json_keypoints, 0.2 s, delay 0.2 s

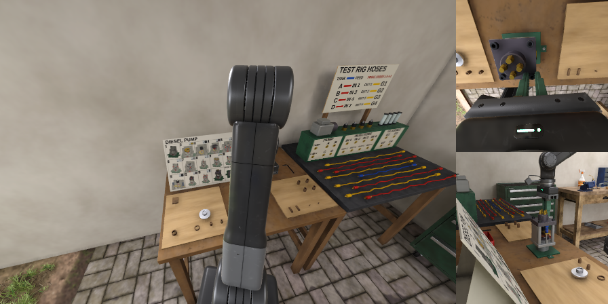R 473 -80 163, 0 0 -100, 40 -91 0, 12. Base. Camera -80 11 700, 83 11 -55, 13 -99 0
{"arm": {"points": [472.5, -79.8, 282.7, 466.2, -65.4, 162.7, 479.1, -94.5, 162.7]}, "base": [0.0, 0.0, 0.000]}

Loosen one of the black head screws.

{"arm": {"points": [472.4, -80.1, 282.2, 462.6, -77.4, 162.2, 482.4, -82.8, 162.2]}, "base": [-0.1, 0.1, 0.000]}
